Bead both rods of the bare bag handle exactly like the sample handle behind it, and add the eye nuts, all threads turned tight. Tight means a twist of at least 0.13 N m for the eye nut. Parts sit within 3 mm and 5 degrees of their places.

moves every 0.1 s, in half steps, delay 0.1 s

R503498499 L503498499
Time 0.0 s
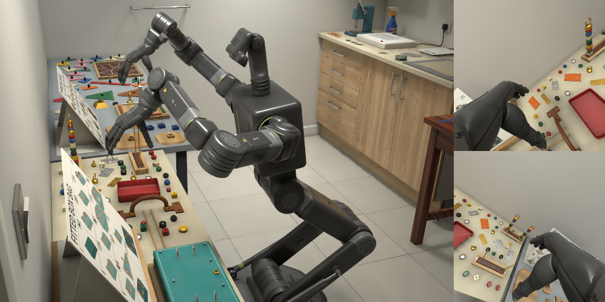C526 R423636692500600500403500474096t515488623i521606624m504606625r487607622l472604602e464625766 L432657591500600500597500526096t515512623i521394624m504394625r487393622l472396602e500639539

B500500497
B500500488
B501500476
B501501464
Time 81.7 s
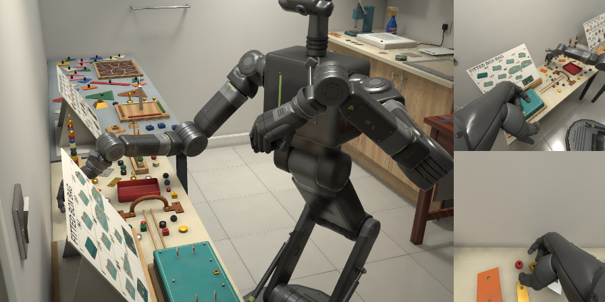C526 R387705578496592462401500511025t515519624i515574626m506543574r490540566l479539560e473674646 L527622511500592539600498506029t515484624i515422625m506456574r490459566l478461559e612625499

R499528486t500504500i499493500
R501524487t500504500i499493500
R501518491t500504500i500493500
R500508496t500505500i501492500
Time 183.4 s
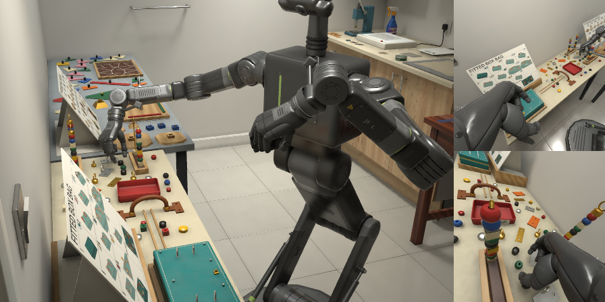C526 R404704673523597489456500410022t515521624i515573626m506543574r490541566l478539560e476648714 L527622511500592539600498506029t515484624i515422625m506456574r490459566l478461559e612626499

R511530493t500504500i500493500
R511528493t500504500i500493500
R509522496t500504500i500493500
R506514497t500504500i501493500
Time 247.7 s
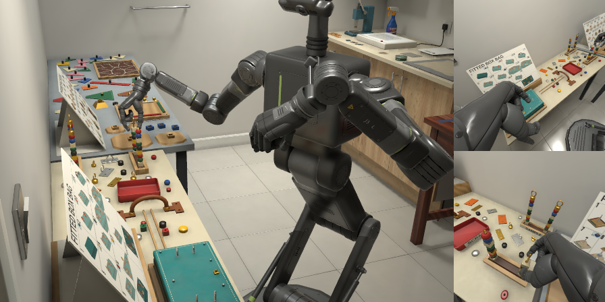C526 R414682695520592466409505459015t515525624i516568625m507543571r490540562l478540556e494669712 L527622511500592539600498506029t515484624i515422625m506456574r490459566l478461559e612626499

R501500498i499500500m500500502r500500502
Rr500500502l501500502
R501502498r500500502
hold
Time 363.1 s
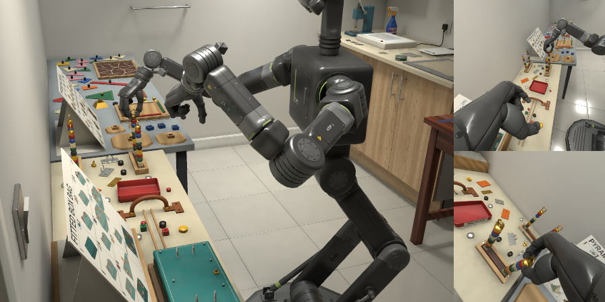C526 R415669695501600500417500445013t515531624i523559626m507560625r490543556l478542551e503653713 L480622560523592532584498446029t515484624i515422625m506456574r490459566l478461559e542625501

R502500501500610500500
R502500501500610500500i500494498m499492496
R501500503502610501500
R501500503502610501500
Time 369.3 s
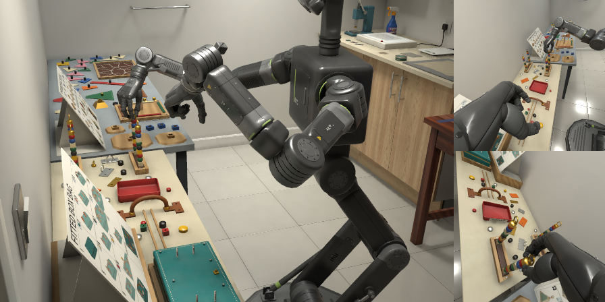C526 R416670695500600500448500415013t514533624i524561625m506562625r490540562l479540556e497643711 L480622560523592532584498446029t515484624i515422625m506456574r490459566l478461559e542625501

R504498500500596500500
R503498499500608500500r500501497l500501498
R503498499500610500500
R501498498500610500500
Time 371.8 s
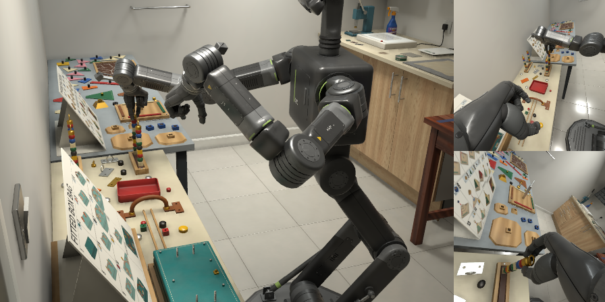C526 R415670695500600500514500599017t514531625i524563626m506563625r490543556l478542550e489637679 L480622560523592532584498446029t515484624i515422625m506456574r490459566l478461559e542625501

R503498502500426500500t501494500i500505500m500505500r500498504l500498503
R503498502500404500500t501496500m500503500r500499504l500499503
R504498505500394500500r500498507l501498505e546572577
R503498502500390500500l501499503
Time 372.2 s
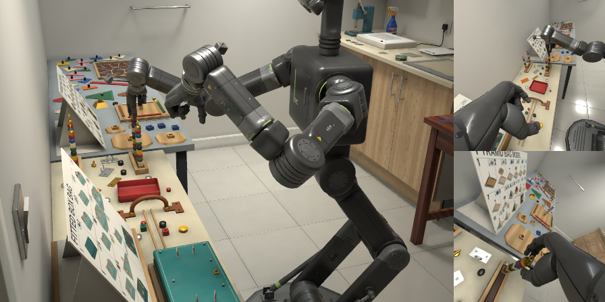C526 R416670695500600500463500593027t515526625i524568626m506568625r490542559l478541553e495651687 L480622560523592532584498446029t515484624i515422625m506456574r490459566l478461559e542625501

R502498501500390500500r500500504l501498503
R502498501497388501500r500500502l501499503
R501498503497388501500m501501500r500500502
R502496504497388501500
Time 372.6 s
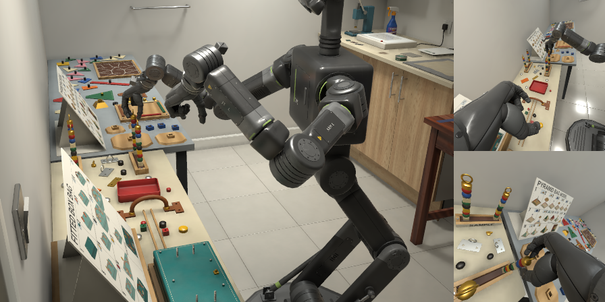C526 R416670695501600500409500542027t515526625i524568626m506568625r490541564l479539558e503660702 L480622560523592532584498446029t515484624i515422625m506456574r490459566l478461559e542625501

R501496503499390502500r500500502l500500501
R501496503497392501500l500500501
R501496503498390499500
R501496503498394499500
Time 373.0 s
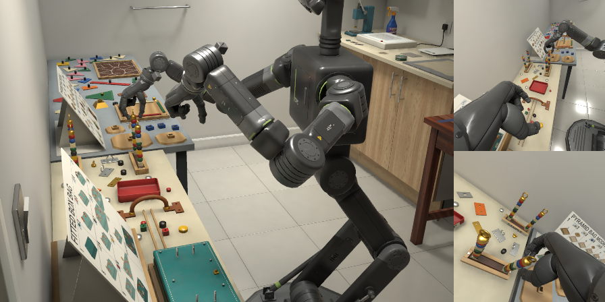C526 R416670695501600501408501460028t515526625i524568626m507569625r490541566l479539559e505656713 L480622560523592532584498446029t515484624i515422625m506456574r490459566l478461559e542625501

R500496500497410501500
R500496500497428501500
R502498501499438502500
R502496501499442502500
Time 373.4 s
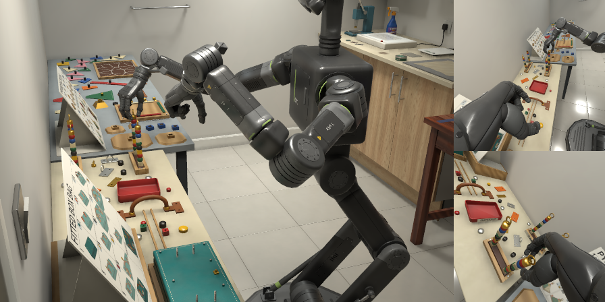C526 R416670695501600500438500422028t515526625i524568626m507569625r490541566l479539559e501648713 L480622560523592532584498446029t515484624i515422625m506456574r490459566l478461559e542625501

R503496499499460502500
R503496499500482500500
hold
hold
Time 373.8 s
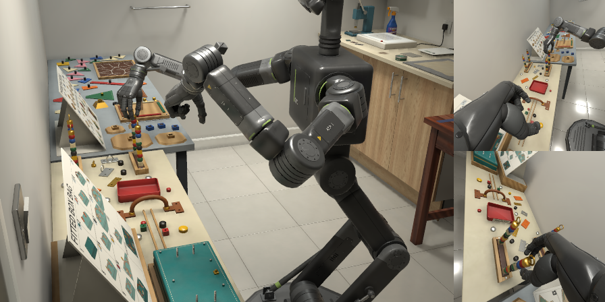C526 R416669695500600500457500409028t515526625i524568626m507569625r490541566l479539559e496641711 L480622560523592532584498446029t515484624i515422625m506456574r490459566l478461559e542625501

hold
hold
hold
R501498498
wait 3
Rt500504500i500496500m500497500
R502498501500502500500t500506500i500494500m500495500
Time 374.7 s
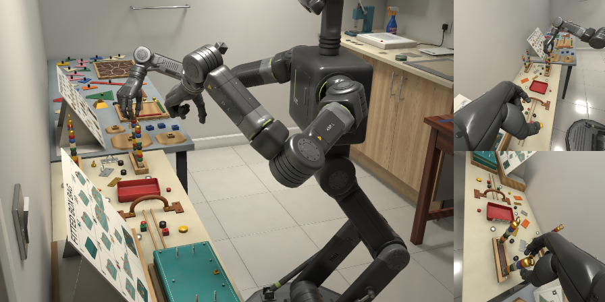C526 R416669695500600500457500410027t515526625i524568626m507568625r490541566l479539559e496640711 L480622560523592532584498446029t515484624i515422625m506456574r490459566l478461559e542625501

Rt500506500i500494500m500495500
Rt500505500i500494500m500495500
R503498499500502500500t500505500i500494500m500495500
Rt500500499i500499500m500497500
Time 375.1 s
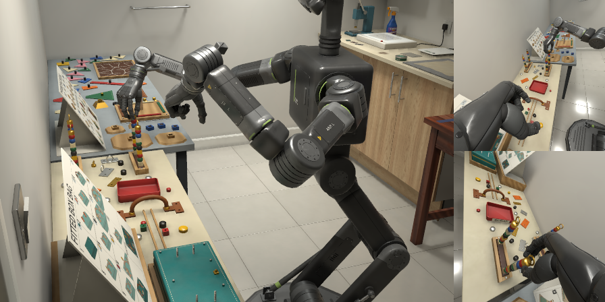C526 R415669695500600500456500410016t515531625i524562626m507562626r490541566l479539559e496641711 L480622560523592532584498446029t515484624i515422625m506456574r490459566l478461559e542625501

R502498501500502500500t501506498i499497499m500498499r500500499
R502498501500506500500t501511497i499495498m499497498r500500497l500501498
R502498501500524500500t502514496i499493497m499496497l501500497
R504498500502548501500r500500497l501501497
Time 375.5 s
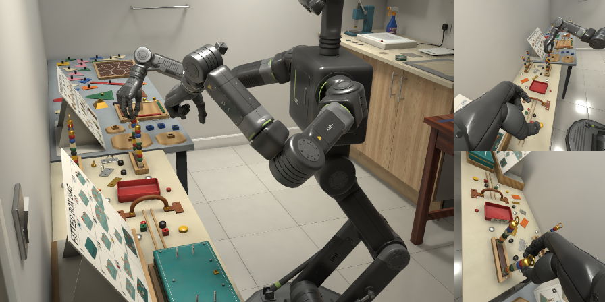C526 R415670695501600500453500412015t514532624i524561626m506562625r490541565l479539558e497641711 L480622560523592532584498446029t515484624i515422625m506456574r490459566l478461559e542625501

R504498500502578501500i499493498m500494498r500500497l501501497
R504498500500600500500r500500497
R503498499499614502500r500500497l500500498
R501498498499618502500i498492498r500500497l500500498
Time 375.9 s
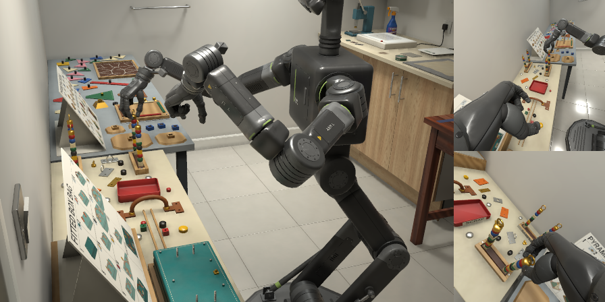C526 R416670695500600500409501458014t514533624i525561626m506562625r490541561l479540554e505655715 L480622560523592532584498446029t515484624i515422625m506456574r490459566l478461559e542625501

R501498498500618500500
R501498498500620500500r500501497l500501498
R501498498500618500500
R500498500500618500500
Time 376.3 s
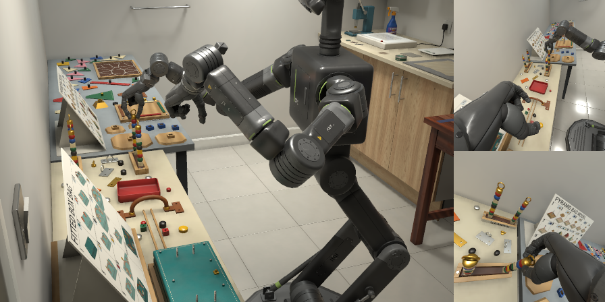C526 R416670695500600500404500526014t514532624i524561626m506562625r490541558l479540552e506659710 L480622560523592532584498446029t515484624i515422625m506456574r490459566l478461559e542625501

R500498500500618500500
R502498501501618498500r500501499l500501499
R502498501501620498500
R502498501501616498500
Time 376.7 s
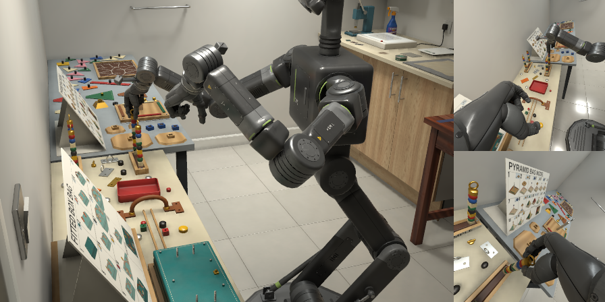C526 R415670695500600499461501592014t514532624i524560626m506562625r490542556l478542551e496653690 L480622560523592532584498446029t515484624i515422625m506456574r490459566l478461559e542625501

R502498501501600498500
R502498501501578498500
R503498502500546500500
hold
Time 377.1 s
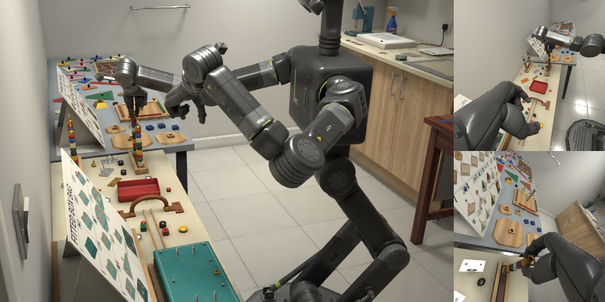C526 R415670694500600500515500599014t514532624i524560626m506562625r490542556l478542551e489636679 L480622560523592532584498446029t515484624i515422625m506456574r490459566l478461559e542625501

hold
R503498502500500500500
hold
hold
R502498501t502506499i499496499m500497499
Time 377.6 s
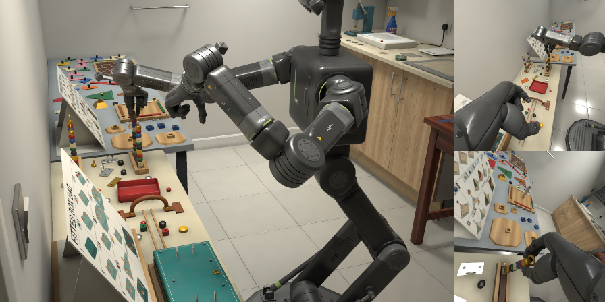C526 R415670695500600500516500599014t514532624i524560626m506562625r490542556l478542551e489636679 L480622560523592532584498446029t515484624i515422625m506456574r490459566l478461559e542625501

R502498501500498500500t500499500i500499500m500499500
Ri500501500m500501500
R503498502500494500500t500499500i500502500m500502500
R503498502500478500500t500498500i500502500m500503500
R503498502500456500500t500497500i500503500m500503500
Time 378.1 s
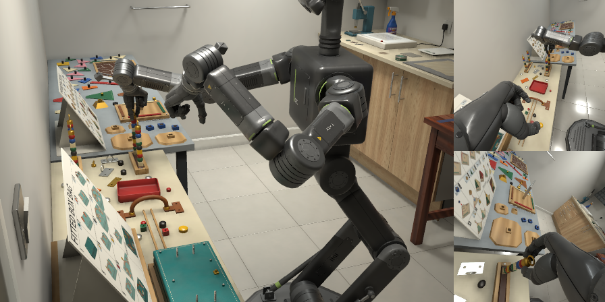C526 R415670695500600500513500599018t514530625i524563626m506563626r490542556l478542551e489639680 L480622560523592532584498446029t515484624i515422625m506456574r490459566l478461559e542625501

R503500502500428500500t501495500i500506500m500504500r500499502l500499503
R503498502499406502500t501497500r500498506
R505498503500392500500i499503499l501498506e546574577
R502498504500388500500l500499504
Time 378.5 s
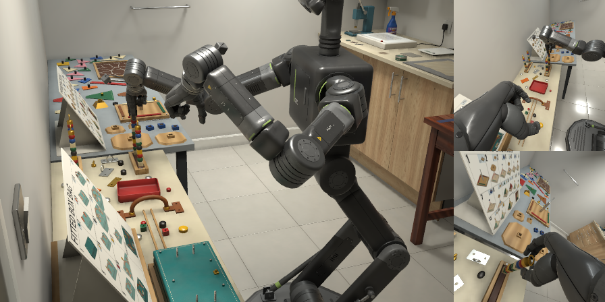C526 R415670694500600500472500596026t515526625i524568626m506567626r490541559l478541553e495651687 L480622560523592532584498446029t515484624i515422625m506456574r490459566l478461559e542625501

R502498504500388500500r500500502l500500503
R501498503498390499500r500500502l500500502
R502496501498388499500r500500502
R502496501497388501500r500500502
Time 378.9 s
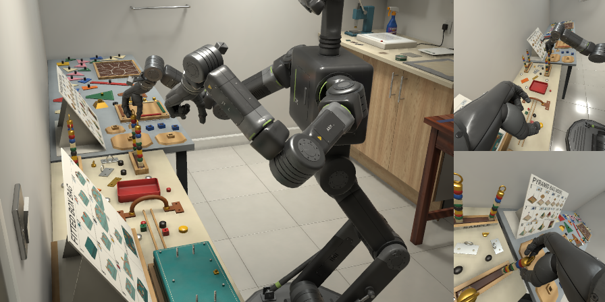C526 R416670695501600501414500550027t515526625i523568625m506568626r490540563l478540557e503660702 L480622560523592532584498446029t515484624i515422625m506456574r490459566l478461559e542625501

R501496503497390501500r500500502l501500501
R501498503497390501500
R501496503497390501500
R501496503497392501500l500499501
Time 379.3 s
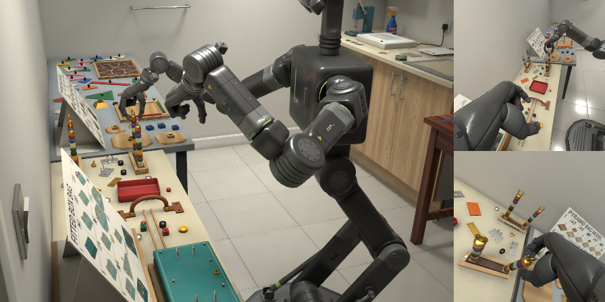C526 R416670695501600501403501477027t515525625i523568625m506568626r490540566l479540559e506658712 L480622560523592532584498446029t515484624i515422625m506456574r490459566l478461559e542625501

R499494502497412501500
R500496500497430501500
R503496499500438500500
R502496501500440500500
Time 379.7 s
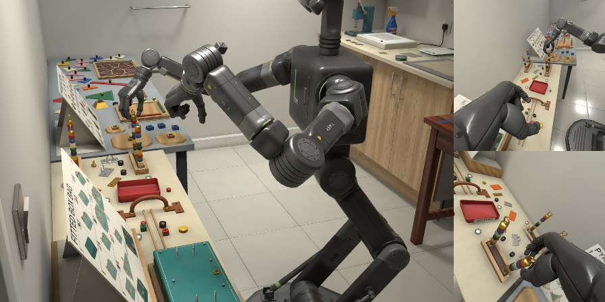C526 R415670695500600500438500421027t515525625i523568625m506568626r490540566l479539560e499646713 L480622560523592532584498446029t515484624i515422625m506456574r490459566l478461559e542625501

R502496501500460500500
hold
hold
R502496501499500502500
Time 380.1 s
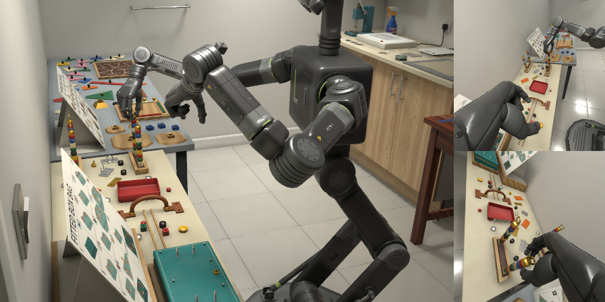C526 R415670695501600500458500409027t515525625i523568625m506568626r490540566l479539560e496640711 L480622560523592532584498446029t515484624i515422625m506456574r490459566l478461559e542625501

hold
R503498499
hold
hold
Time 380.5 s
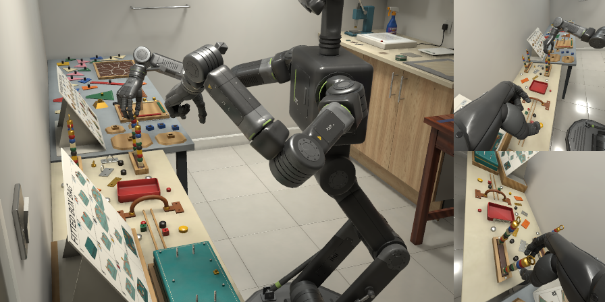C526 R416670695500600500458500409027t515525625i523568625m506568626r490540566l479539560e496640711 L480622560523592532584498446029t515484624i515422625m506456574r490459566l478461559e542625501

Rt500506500i500496500m500494500
R502498501500502500500
Rt500506500i500496500m500494500
R504498500t500505500i500495500m500494500
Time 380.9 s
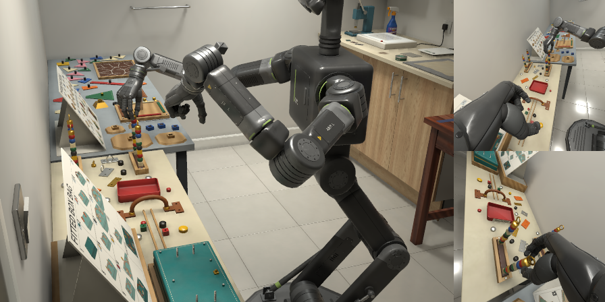C526 R415670695500600500458500409018t515530625i523564625m506563626r490540566l479539560e496640711 L480622560523592532584498446029t515484624i515422625m506456574r490459566l478461559e542625501

R504498500500502500500t500500499m500499499
Rt500500499i500495500
R502498501500502500500t500504499i500499500m500497499
R502498501500506500500t501509498i500499499m500494498r500500499l500500499
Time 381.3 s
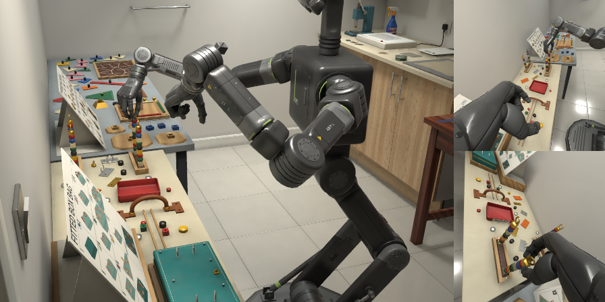C526 R416670695500600499457500410017t515530624i524561626m506562625r490540566l479539560e497641711 L480622560523592532584498446029t515484624i515422625m506456574r490459566l478461559e542625501

R503498499500522500500t501511498i499497499m500493499r500500497l501500497
R503498499500544500500m499494498
R504498500502574501500i499496499r500500497l501501497
R504500500501596498500t502510497r500500497l501500497
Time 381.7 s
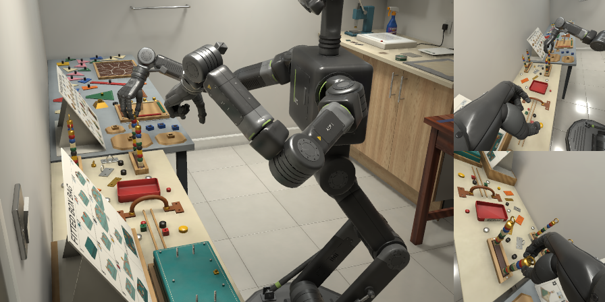C526 R416670695500600500439500420014t514532625i524561626m506561626r490540563l479539557e499645713 L480622560523592532584498446029t515484624i515422625m506456574r490459566l478461559e542625501

R503498499500608500500t502510497i499495498m500494497l500500498
R501498498500610500500t502511497m500493497r500500497l500500498
R501498498500612500500t501512497i499494498r500500497l500500498
R501498498500610500500l500501498
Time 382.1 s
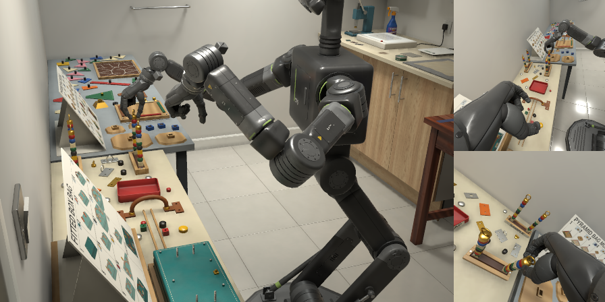C526 R416670695500600500402500481013t515532624i524561625m506560626r491540560l479539554e506657714 L480622560523592532584498446029t515484624i515422625m506456574r490459566l478461559e542625501

R501498498500610500500r500501498l500501498
R501498498500610500500
R503498499500612500500
R503498499501612498500r499501499l500501499
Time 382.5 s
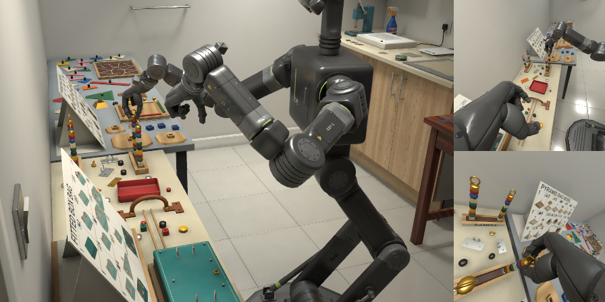C526 R416670695500600499415500553013t514533625i524561625m506560626r491541557l479540552e504659705 L480622560523592532584498446029t515484624i515422625m506456574r490459566l478461559e542625501

R500498500501610498500
R500498500501606498500
R503498499501590498500t502512496m500494498r500501499l500501499
R504498500501570498500
